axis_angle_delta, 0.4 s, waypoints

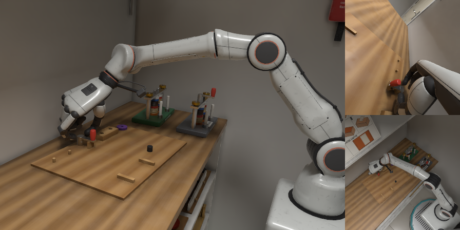R 780 265 890, 30 -9 -95, 27 96 0, 14, tips 24 41 154, 24 92 156, 9 61 105, -14 57 94, -31 56 85. Base. Camera 168 930 1276, 39 -87 -31, -90 -43 9

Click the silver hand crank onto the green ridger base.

position: 0.0 0.0 -0.8; rotation: 0.33 -0.91 0.23 0.1; thumb: 0.0 0.0 0.0; index: 0.1 0.0 0.0; middle: 0.0 0.0 0.0; little: 0.0 0.0 0.0
base: 0.0 0.0 0.0
